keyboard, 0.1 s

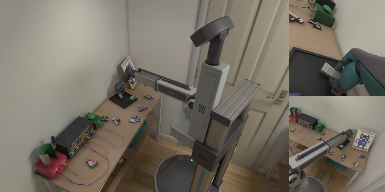R -216 1167 1510, 0 100 1, -92 0 -40, 4, tips 16 29 122, 17 63 122, 7 32 70, -8 29 64, -17 31 57. Base. Camera 1227, 0 62 79, 100 -1 0

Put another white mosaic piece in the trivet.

> a13 f1 s6 q6 x4
